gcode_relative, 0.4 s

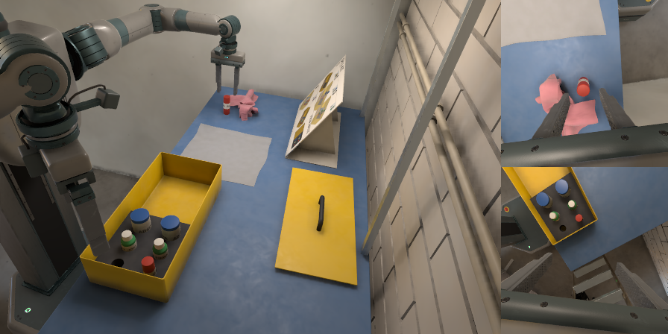R 503 -295 325, 0 0 -100, 84 -54 0, 128. L 385 643 107, 0 0 -100, -100 -9 0, 60. Base. Camera 860 -576 765, -21 75 -63, 94 32 6

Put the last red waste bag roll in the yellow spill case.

T2 G91 G1 X0.2 Y-2.8 Z0.7
